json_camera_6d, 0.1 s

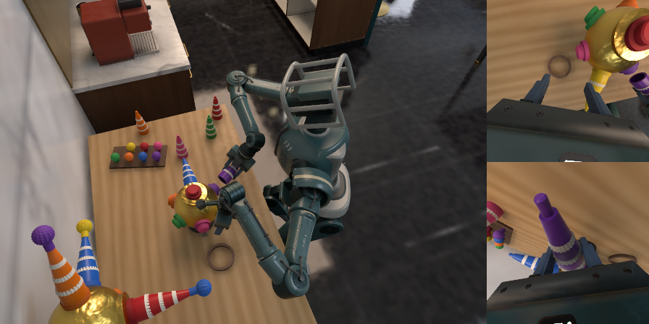R -58 45 1458, -51 63 58, 75 66 -6, 46. L -81 206 1166, -24 54 81, 13 -80 58, 66. Base. Camera 1334, -1 -59 -81
{"right": {"position": [-0.058, 0.045, 1.458], "rotation": [0.423, -0.407, 0.809, 0.748, 0.661, -0.059], "gripper": 0.046}, "left": {"position": [-0.081, 0.206, 1.166], "rotation": [-0.963, -0.241, -0.120, 0.129, -0.805, 0.579], "gripper": 0.066}, "base": [0.000, 0.000, 0.000]}

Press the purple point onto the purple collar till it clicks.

{"right": {"position": [-0.060, 0.058, 1.448], "rotation": [0.465, -0.308, 0.830, 0.726, 0.670, -0.158], "gripper": 0.043}, "left": {"position": [-0.081, 0.206, 1.166], "rotation": [-0.963, -0.241, -0.120, 0.130, -0.805, 0.579], "gripper": 0.066}, "base": [0.000, 0.000, 0.000]}
